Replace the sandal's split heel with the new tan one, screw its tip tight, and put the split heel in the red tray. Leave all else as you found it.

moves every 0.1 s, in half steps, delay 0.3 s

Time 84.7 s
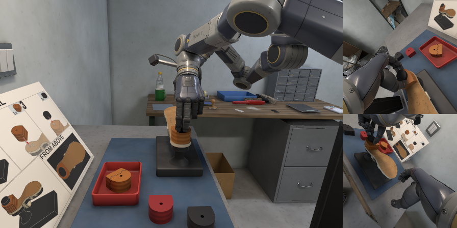C518 R520547459500600500416500447066t515506624i524587625m506587625r490540566l479539560e592538512 L510557393500600500506500600032t515477624i524431625m506430625r490460564l479461557e539483353

L502500497500608500500t500485497i499506499l500500498e491532391
L501498496500608500500t499485496i499507498r500500497l500499498
L501498496502608501500
L502498497502606501500r499499498e531504394
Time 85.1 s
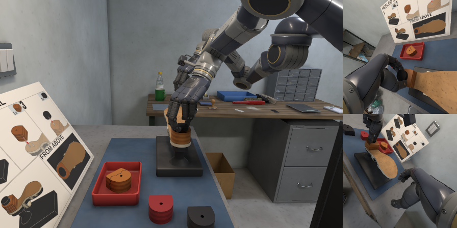C518 R520546459500600500416500447066t515506624i524587625m506587625r490540566l479539560e592538512 L510557393500600500583500555031t517477625i524431626m506431625r491460560l479461554e539480332

L501498496500604500500t498485497l500499499
L501498496500592500500e531514421
L501498496503576500500t497486497r500499499l500499499
L501498496503568500500
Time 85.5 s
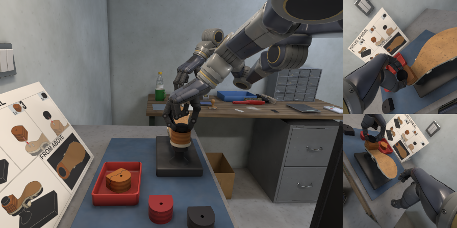C518 R520546459500600500416500446066t515506624i524587625m506587625r490540566l479539560e592538512 L510557393500600499597500477030t517477624i524431625m506431625r490459558l479460552e544482310

L500498497503566500500
L498498496503566500500t498487497m500508497r500499499l500499500e504554471
L498498496503566500500e498556482
L498498496501570498500
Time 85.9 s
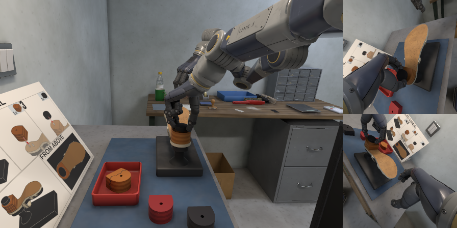C518 R520547459500600500416500447066t515506624i524587625m506587625r490540566l479539560e592538512 L510557393500600499572499431030t516476624i524431625m506431626r490458557l478459551e548486301

L498498496501578498500e482574512
L500498497501584498500
L500498497501594498500
L500498497500604497500e459532579
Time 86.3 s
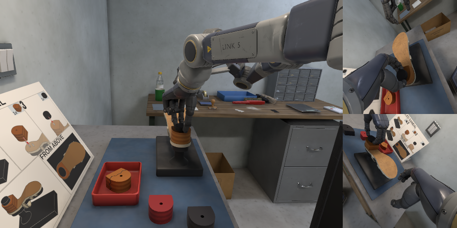C518 R520546459500600500416500447066t515506624i524587625m506587625r490540566l479539560e592538512 L510557393499600499528500404030t516476624i524431625m506431626r490458556l478458551e547498297

L500498497500608497500
L500498497500610497500e459498613
L501498498500610497500
L501496498500608497500e478484621
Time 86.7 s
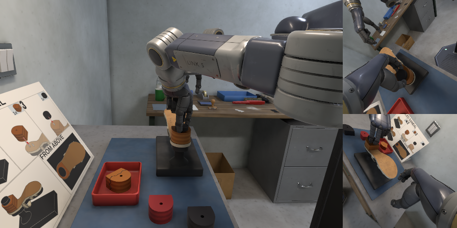C518 R520547459500600500416500446066t515506624i524587625m506587625r490540566l479539560e592538512 L510558393499600500450499413030t515476624i524430625m506430626r490458556l478458551e538510313

L501496498500572497500
L502496497498528499500
hold
L502496497
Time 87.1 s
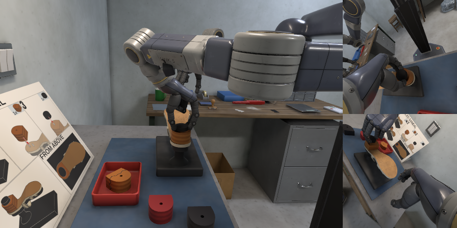C518 R520546459501600500416500446066t515506624i524587625m506587625r490540566l479539560e592538512 L510557393500600500403500475030t515476624i524430625m506430626r490458556l478458551e534507335

Lt500490498i499507499r500499500
Lt500496499i500503499m500504499
L503496500500496497500t500501500i500499500m500499500r500501500
Lt500502500i500498500m500498500r500501500
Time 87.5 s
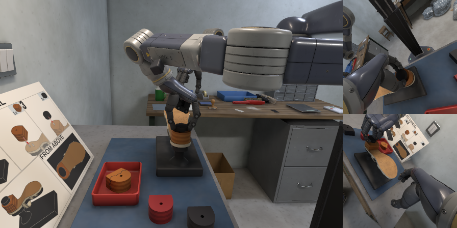C518 R520546459500600500416500446066t515506624i524587625m506587625r490540566l479539560e592538512 L510558393499600500402499481030t514475624i524430625m506430626r490457556l478458551e534507336

L502498497501492498500t500503500i500497500m500497500
L504498498500458500500t500504500i500497500m500497500
L504500498500416500500t500504500i499496499m500496499r500500503l501502502e511516415
L503498495500394500500i499498500m500498499r500501504l500501503e521510390
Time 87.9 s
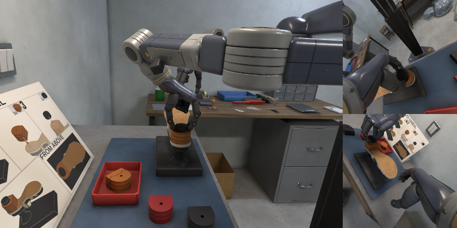C518 R520546459500600500416500447066t515506624i524587625m506587625r490540566l479539560e592538512 L510557393500600500402500479035t514477624i524428626m506427626r490458556l478458551e534507336

L503498495501390498500i500499500r500503504l501502505
L504498498501390498500t501501500r500501505l500501504e541500397
L503496500502390501500r500500504
L504498501502398501500r500499503l500500502e540462426
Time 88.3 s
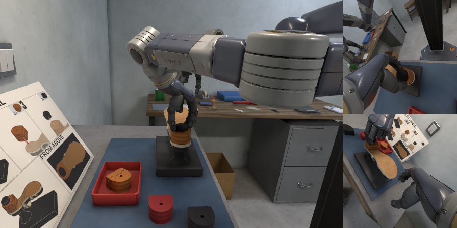C518 R520547459500600500416500446066t515506624i524587625m506587625r490540566l479539560e592539513 L510558393500600499441499419042t514481624i524424625m506424625r490459560l478460554e538510314

L504500501503408500500r500500502e532430454
L503500500503416500500r500500502l500500502
L501500498502426501500
L501498498502434501500e513410516
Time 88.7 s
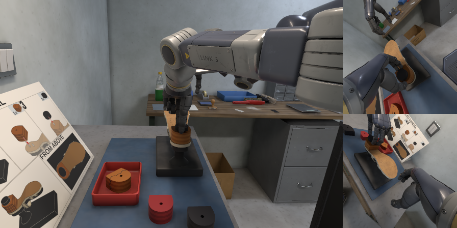C518 R520547459500600500415500447066t515506624i524587625m506587625r490540566l479539560e593538512 L510557393500600499514499401043t515482624i524424625m506424625r490460564l478460558e546500299

L506500499501436498500l501501501e504432525
L506500499501436498500e495474521
L503500500500432500500e483516517
L500498500500430500500e472540522
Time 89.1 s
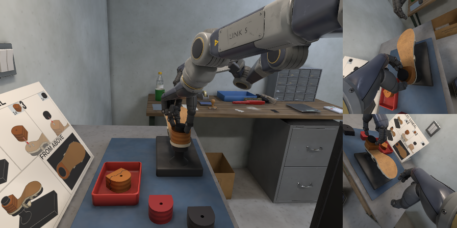C518 R520546459500600500416500447066t515506624i524587625m506587625r490540566l479539560e592538512 L510557393500600500561500421043t515482624i524424625m506424625r490460566l478461559e549482301

L500498500502422501500e465548536
L501498498500404500500
L501498498500392500500
L503498500497390500500e464498609
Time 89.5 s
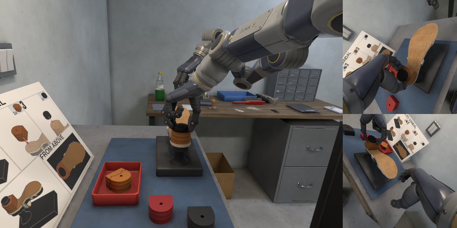C518 R520546459500600500416500446066t515506624i524587625m506587625r490540566l479539560e592538512 L510557393501600500590500456043t515482624i524424625m506424625r490460566l479461560e546486304

L503500500497390500500e474494616
L503500500498388499500e483502608
L505500496498388499500e495490601
L505500496497390498500e506476595
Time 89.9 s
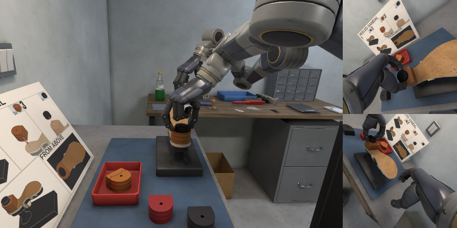C518 R520546459500600500416500447066t515506624i524587625m506587625r490540566l479539560e592538512 L510557393499600501590500543043t515482624i524424625m506424625r490460566l479461560e537489328

L504498498498390499500e512476587
L504498498500390500500e513488572
L503496500500416500500t500496500i500505500m500508500
L501496498501462498500m500510500
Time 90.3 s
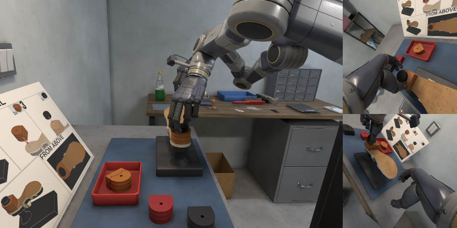C518 R520547459500600500416500446066t515506624i524587625m506587625r490540566l479539560e592538512 L510558393500600500538500592043t515482624i524424625m506424625r490460566l479461560e536487343

L502500497t500496500i500505500m500504500
L502500497500502500500t500496500i500505500m500499500
L504500498500504500500t500499500i500501500m500502500
L504500498500504500500t500494499i499502499m500505499r500500499l500499499
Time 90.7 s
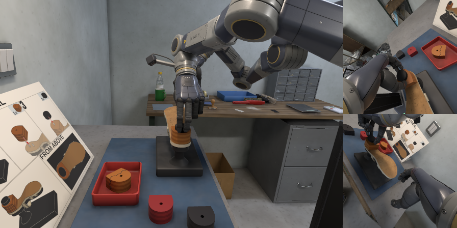C518 R520546459500600500416500446066t515506624i524587625m506587625r490540566l479539560e592538512 L510557393500600500490500600035t515479624i524429625m506430626r490460566l479461560e538486353

L502500497500528500500t500491498i499503499m500506498r500500497l501500497e503484495
L501500498502570501500l501500497
L502498497502600501500t500490498i500505499m500506498r500500497l501500497e509458460
L502498497500608500500t500490498r500500497l500500497
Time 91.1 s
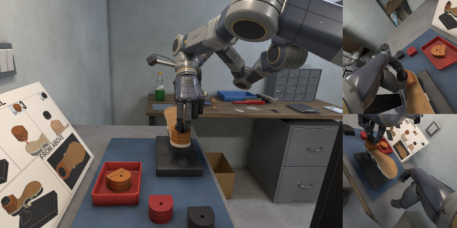C518 R520547459500600500416500446066t515506624i524587625m506587625r490540566l479539560e592538512 L510557393500600500495500600033t515478624i524431625m506431625r490460565l479461559e538486353

L502498497500608500500t500488498m500507499e503484426
L502498497500610500500t499486497i499506499r500500497l500500498e495514403
L502500497500610500500m500507498l500499498e496534387
L502498497502608501500r499499497l500499498
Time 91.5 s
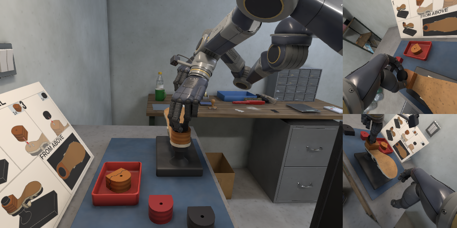C518 R520546459500600500416500446066t515506624i524587625m506587625r490540566l479539560e592538512 L510557393500600500563500577031t516478624i524432625m506431625r491460561l479461555e539478345

L502498497502606501500l500499498
L502500497502606501500e534510397
L502498497503598500500r500499499l500499499
L501498496501584498500
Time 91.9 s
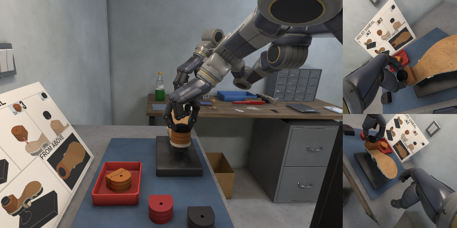C518 R520547459500600500416500446066t515506624i524587625m506587625r490540566l479539560e592538512 L510557393500600500600500505031t516478624i524431625m506432625r490459558l479460553e540482322

L501500496501574498500e520524451
L501498496503570500500t498488497r500499499l500499499
L501498496503566500500
L501498496503566500500e499556480
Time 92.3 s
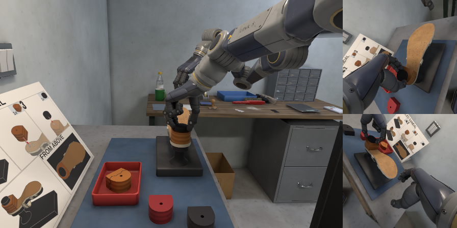C518 R520546459500600500416500447066t515506624i524587625m506587625r490540566l479539560e592538512 L510557393500600499579499439031t516477624i524431625m506431626r490458557l478459551e546485304

L501498496501568498500
L498500496500574500500e484572508
L500500497501582498500
L501498496501592498500e468556549
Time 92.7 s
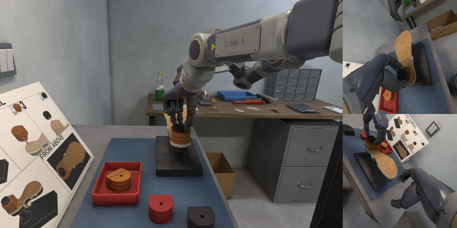C518 R520546459500600500415500447066t515506624i524587625m506587625r490540566l479539560e592538512 L510557393500600499533500405031t516477624i524431625m506431626r490458556l478458551e548498297

L500498497500602497500
L500500497500608497500e458520595
L500500497500610497500
L501498496500610497500e466488618
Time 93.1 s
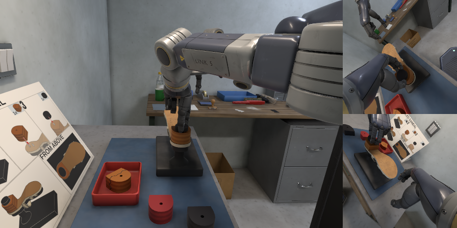C518 R520546459500600500415500447066t515506624i524587625m506587625r490540566l479539560e592538512 L510557393499600500465499406031t516476624i524430625m506431626r490458556l478458551e541510307

L501498496498610499500
L501498498498584499500
L501498498500540497500t499489498i499508498m500510497r500499500
hold
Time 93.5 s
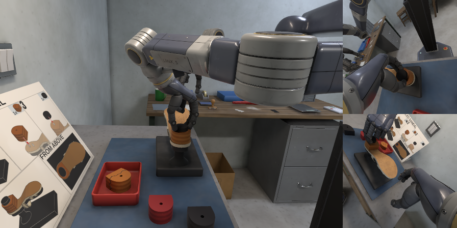C518 R520547459501600500416500446066t515506624i524587625m506587625r490540566l479539560e592538512 L510558393499600500407499463031t515476624i524430625m506430626r490458556l478458551e534509330

hold
L502498497
hold
hold
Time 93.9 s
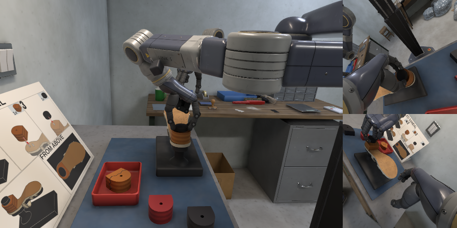C518 R520546459500600500416500446066t515506624i524587625m506587625r490540566l479539560e592538512 L510558393500600501402500481031t515477624i524431625m506431626r490457556l478458551e534508336

Lt499494499i500504499m500504498
L502498497498496499500t499500500i499500500m500501500
L501498498498494499500t500501500i500498500m500499500
L501498498500488500500t500503500i500497500m500497500
L502498497500450500500t500504500i500497500m500497500e504500449
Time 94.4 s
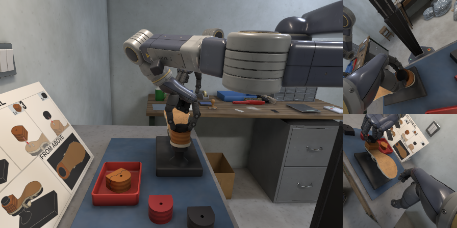C518 R520546459500600500416500447066t515506624i524587625m506587625r490540566l479539560e592538512 L510558393500600500402500481031t515477624i524431625m506431626r490457556l478458551e534508336

L502498497500410500500i500497500m500497500
L503498495500394500500
L503500495503390500500m500497500e535510388
L504500498503388500500i500499500m500497500r500501501l500500501
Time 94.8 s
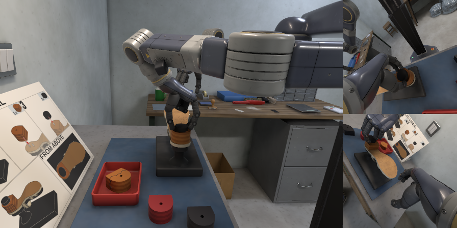C518 R520547459500600500416500446066t515506624i524587625m506587625r490540566l479539560e592538512 L510558393500600499411499455038t515481624i524427625m506427626r490457556l478458551e535509325

L504500501501390498500r500501502e541476411
L504498501503400500500m500499500e536452435
L503498500502410501500l500501501e532428454
L503500500502418501500r500500502l501501502
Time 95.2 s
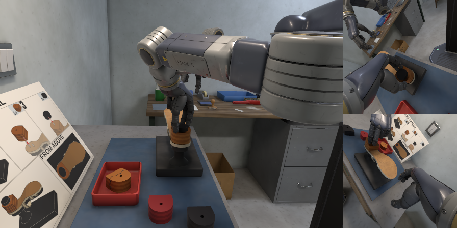C518 R520546458500600500416500446066t515506624i524587625m506587625r490540566l479539560e593538512 L510558393500600499473499404042t514482624i524425625m506424626r490457557l478458551e543508303

L503500500500428500500m500501500r500500503l500501503e516414502
L504498498501434498500r500500503l500500503
L504498498501436498500
L503500500500436500500r500500502l500500502e495468524
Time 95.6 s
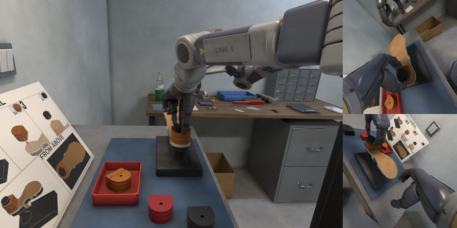C518 R520546459501600500416500447066t515506624i524587625m506587625r490540566l479539560e592538512 L510558393500600500538500407043t514482624i524425625m506423626r490458559l478459553e548490298

L503500500500434500500e481518521
L501498498502430501500r500500502l500500502e472540522
L501498498502418501500e465530546
L500500500500404500500l501500501
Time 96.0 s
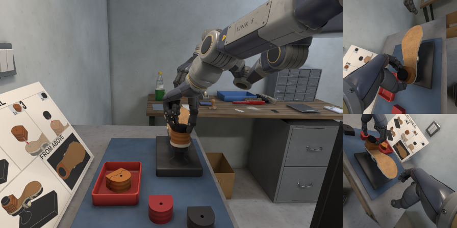C518 R520546459500600500416500447066t515506624i524587625m506587625r490540566l479539560e592538512 L510558393500600499576499435042t514482624i524425625m506424626r490458562l478459556e548483303

L502500501500396500500r500502502l501502502e461500600
L502498501499392502500r500501501l501501501
L503498500497390500500r500501501e476500610
L504500498498388499500r500501501l500500501e484504606
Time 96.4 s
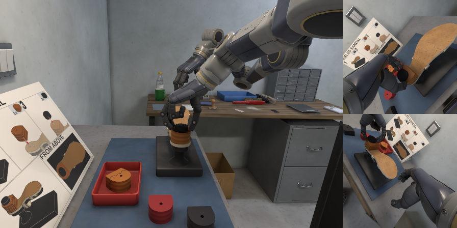C518 R520546458500600500416500446066t515506624i524587625m506587625r490540566l479539560e592538512 L510558393500600501599500485042t514482624i524425625m506424626r490458563l478459557e542487312

L505500496498388499500e492506595
L505502496500390497500e503492590
L504500498500390497500e510486583
L503498500500390500500i500501500m500502499e511494571
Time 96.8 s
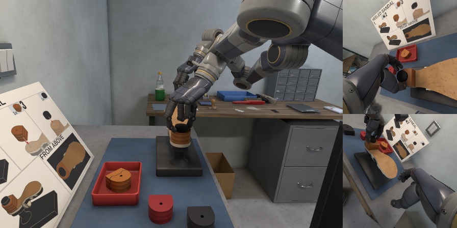C518 R520546459500600500416500447066t515506624i524587625m506587625r490540566l479539560e592538512 L509557393499600501578500563042t514482624i524425625m506424626r490460565l479460559e536487334

L503496500500420500500t501495500i500505500m500506499e508500547
Lm500505500
Li500505500m500504500
Lt500501500i500505500m500504500
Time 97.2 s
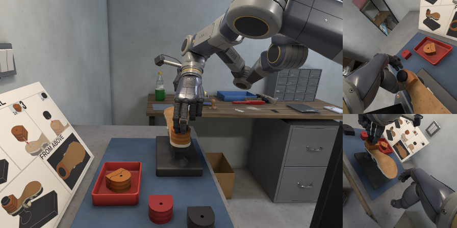C518 R520547459500600500416500446066t515506624i524587625m506587625r490540566l479539560e592538512 L510558393499600500505500600042t514482624i524425625m506424626r490460566l478461560e538485352

L502500497500502500500t500498500i500501500m500501500
L503500500500504500500t500492499i499502499m500502499r500499499l501500499
L503500500500532500500t501485497i499504498m500504498r500500497l501500497
L502500497500574500500t501485497i499506499m500505498e507466473
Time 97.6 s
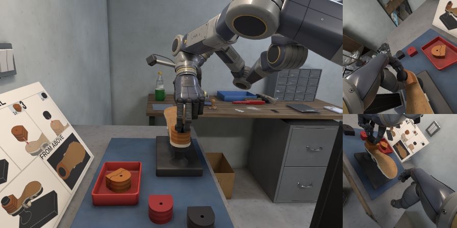C518 R520546459500600500416500446066t515506624i524587625m506587625r490540566l479539560e592538512 L510557393500600500491500600034t515479624i524431626m506430625r490460566l478461560e538485354

L502498497500602500500i499507499m500507498r500500497l501500497
L503498495500608500500t500488498m500506499r500500497l500500498
L503500495500610500500t499486497r500500497l500500498e498494416
L502500497500610500500r500500497l500500498e491528395
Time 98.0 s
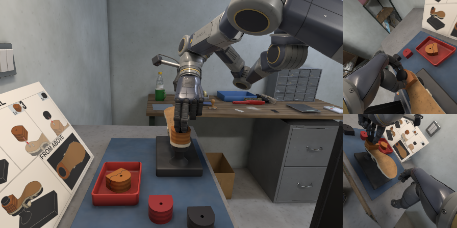C518 R520547459501600500416500447066t515506624i524587625m506587625r490540566l479539560e592538512 L510558393500600500529500596031t516477624i524431625m506431625r490460563l479460557e539479349

L502500497501610498500r500500497l500499498
L502498497503608500500l500499498
L502498497502608501500
L503500495500606500500t498486497r499499499l500499498e534510397
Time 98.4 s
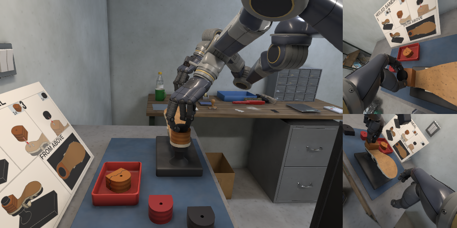C518 R520546459500600500416500447066t515506624i524587625m506587625r490540566l479539560e592538512 L510558393500600499585500552031t517477624i524431625m506431625r491460560l479460555e539480334

L502500494500596500500
L501500496503582500500e526518435
L501500496503572500500t497488497i499508498m500507498r500499499
L501500496503568500500
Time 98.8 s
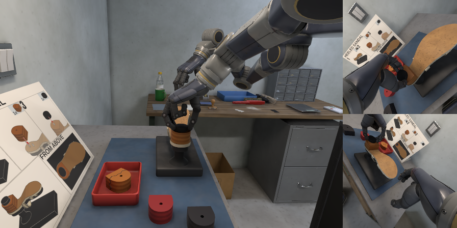C518 R520547459500600500416500446066t515506624i524587625m506587625r490540566l479539560e592538512 L510558393500600499594499465031t517476624i524430625m506430625r490460557l478459552e546483307

L499500494501566498500e506548467
L499498494500566500500r500498499e498556482
L498498496502568501500
L498500496501576498500e484578506
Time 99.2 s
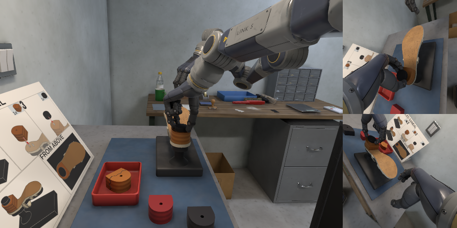C518 R520546459500600500416500447066t515506624i524587625m506587625r490540566l479539560e592538512 L510558393500600500566500425031t516476624i524431625m506430625r490459557l478459551e548487300

L498500496501582498500
L500500497501592498500
L500498497501602498500e460540574
L500498497500608497500
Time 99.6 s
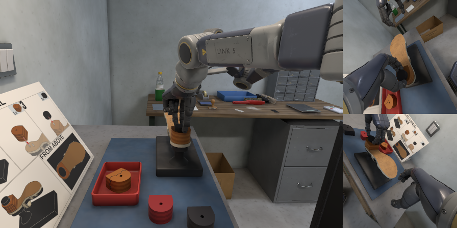C518 R520546459500600500416500446066t515506624i524587625m506587625r490540566l479539560e592538512 L510558393500600499518500402031t516477624i524431625m506430625r490457556l478459551e547501298

L500500497498610499500e458500608
L501500498500610500500
L501498498498610499500t497488497e475484622
L501498498500586497500
